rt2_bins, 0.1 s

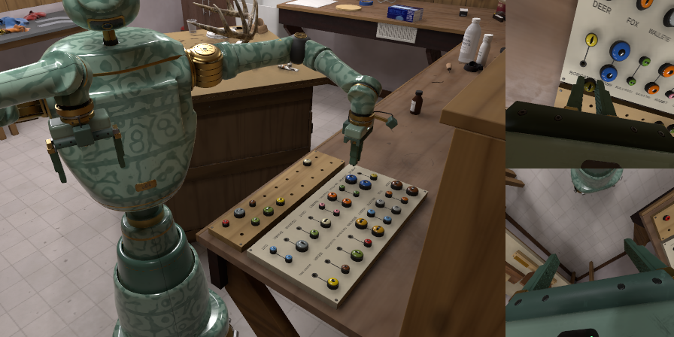R 324 -126 236, 0 0 -100, 0 100 0, 110. L 340 585 57, 0 -2 -100, 50 -87 2, 19. Base. Camera 1139 -138 699, -76 36 -54, 45 89 -3

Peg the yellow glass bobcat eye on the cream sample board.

0 128 128 128 128 128 128 0 129 133 123 128 128 121 255 128 128 128
